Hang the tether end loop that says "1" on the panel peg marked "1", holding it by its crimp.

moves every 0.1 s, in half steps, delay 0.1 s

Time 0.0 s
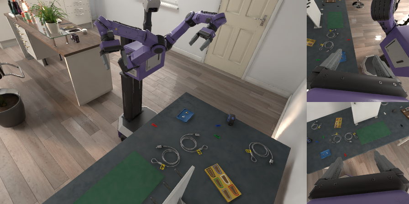C541 R461621446537575445420496440094e513612505 L574617517438566458449506586094e581602616

hold
Re501504493
Re501510482
Re503514475
Re502516473
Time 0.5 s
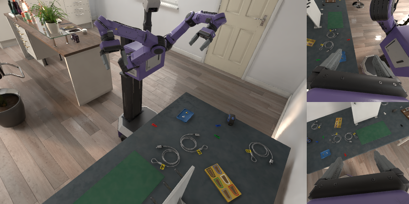C541 R461621446537575445420496440094e513613502 L574617517438566458449506586094e581602616

hold
hold
hold
hold
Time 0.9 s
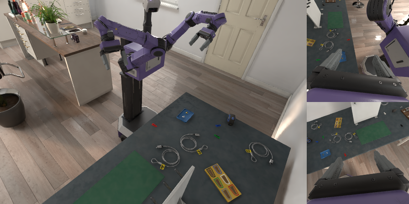C541 R461621446537575445420496440094e514615500 L574617517438566458449506586094e581602616

hold
B500500497
B500500490
B500500481
B500500473
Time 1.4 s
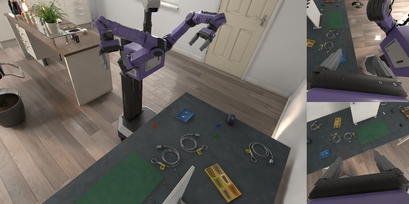C541 R458621447535575444418496442094e511615499 L572617514437566460451507587094e582602614

R497500499 B500500466
L497500499 B500500459
R498500501 B500500452
R496500501 L497500499 B500500446
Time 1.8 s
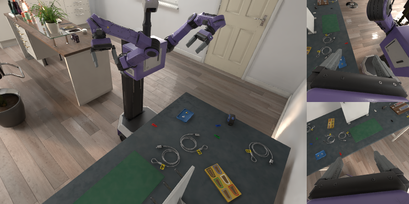C541 R442621451529575440412496452094e501614497 L563617505433566467462506592094e585602602

B500500440
B500500434
B500500429
B500500425
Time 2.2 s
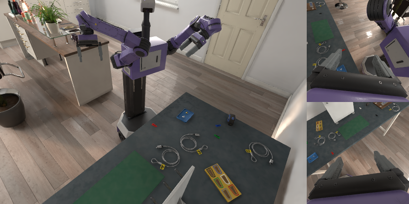C541 R417621462517575436405496470094e485614495 L547617491428566481480506598094e587602583

B500500422
B500500419
L498498501 B500500416
R498500501 B500500414
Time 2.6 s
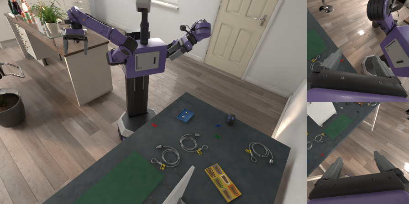C541 R391621481501575434400496493094e464614498 L523617479425566498503506600094e584602558

B500500414
B500500414
L500500500 B500500414
B500500416
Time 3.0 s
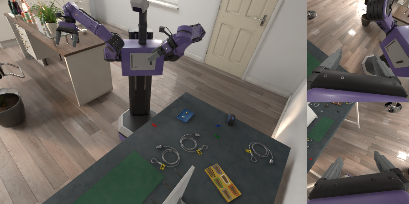C541 R368621508485575436402496518094e443614505 L496617472427566517528506596094e574602534

B500500418
B500500421
B500500425
B500500430
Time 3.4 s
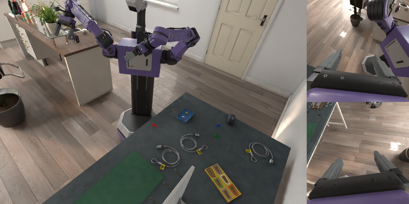C541 R354621537470575441409496541094e426614517 L470617472433567534550506586094e561602514

B500500435
B500500440
R502500499 B500500446
L503500501 B500500452
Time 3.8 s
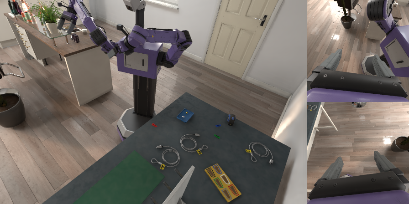C541 R348621561460575447418496556094e415614529 L450617477440567545565506576094e547602502

B500500459
B500500467
R501498497 B500500475
B500500482
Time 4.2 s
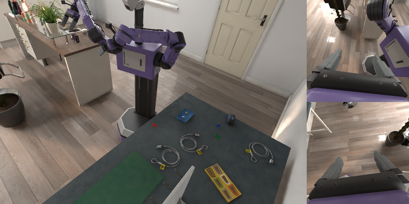C541 R346621575455575452424496565094e410614536 L440617481445567551572506569094e539602496

L504500499 B500500490
R501500497 B501500499
B506500510
L501500497 B514500522
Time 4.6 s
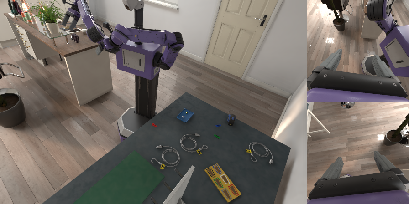C541 R346621576454575452424496565094e410614536 L439617481446567551573507568094e538602495

R500500494 B522501534
L500502489 B529501545
R501500491 B536502554
R502500495 B541502562
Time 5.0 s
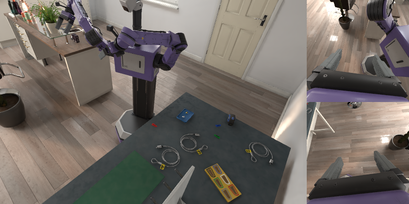C541 R343621547461575447417496555094e412614516 L447617465440567544564506577094e544602491

L504500499 B546503570
B549503575
B551504578
R503498497 B552504579
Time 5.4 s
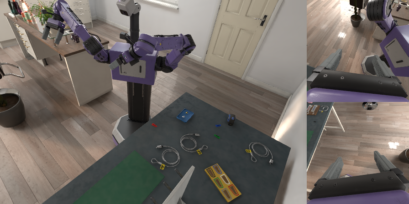C541 R347621498473575440407496536094e421615483 L467617440432567530545506589094e556602487

B553504579
B551504576
B548503573
B544503566
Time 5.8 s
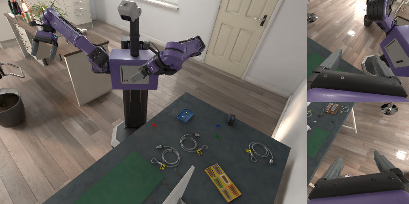C541 R364621448488575435401496514094e439615451 L493617419427566514524506597094e568602485

B540503559
B534502551
R498500505 B527501539
B519501528
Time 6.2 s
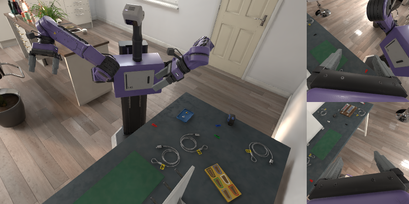C541 R381621417497575434400495499094e455615431 L513617409425566503509506599094e577602486

L495498504 B511501518
hold
R496498506 L495498504
hold
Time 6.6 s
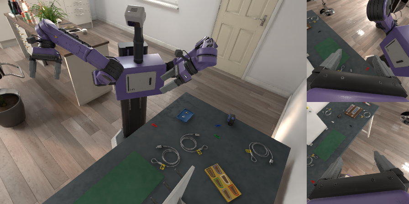C541 R384621412499575434400496496094e458615428 L517617407425566500506506600094e579602486

hold
hold
hold
hold
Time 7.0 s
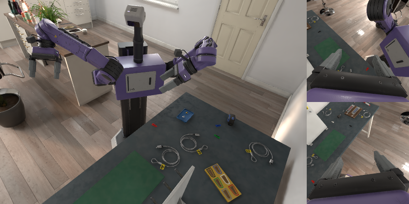C541 R384621412500575434400496496094e458614428 L517617407425566500506506600094e579602486

R499500503
hold
hold
L523516493501494497500
